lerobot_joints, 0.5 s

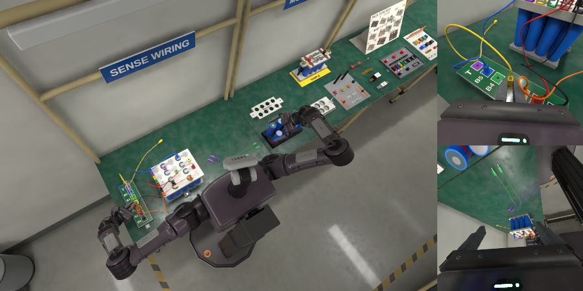R joints 32 146 -62 122 -19 68 46, 268 -418 286, 23 63 -74, -94 34 0, 110. L joints 51 101 -100 94 -7 52 -137, 353 437 53, 42 -71 -56, -86 -51 0, 11. Torso joints 672. Base. Camera -123 278 1560, 33 -27 -91, -51 -85 7
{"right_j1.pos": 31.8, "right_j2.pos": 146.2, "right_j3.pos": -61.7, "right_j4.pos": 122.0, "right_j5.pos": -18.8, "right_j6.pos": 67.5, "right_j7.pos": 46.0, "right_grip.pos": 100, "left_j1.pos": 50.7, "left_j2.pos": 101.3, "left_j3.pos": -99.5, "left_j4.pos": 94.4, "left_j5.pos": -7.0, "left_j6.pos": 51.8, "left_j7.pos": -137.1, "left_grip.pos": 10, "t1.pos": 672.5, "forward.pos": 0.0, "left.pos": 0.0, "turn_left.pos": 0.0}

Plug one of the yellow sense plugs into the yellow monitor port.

{"right_j1.pos": 31.8, "right_j2.pos": 146.1, "right_j3.pos": -61.3, "right_j4.pos": 122.1, "right_j5.pos": -18.9, "right_j6.pos": 67.4, "right_j7.pos": 46.4, "right_grip.pos": 100, "left_j1.pos": 49.9, "left_j2.pos": 97.6, "left_j3.pos": -102.4, "left_j4.pos": 91.0, "left_j5.pos": -2.6, "left_j6.pos": 51.7, "left_j7.pos": -136.0, "left_grip.pos": 0, "t1.pos": 672.0, "forward.pos": -0.1, "left.pos": -0.1, "turn_left.pos": 0.0}
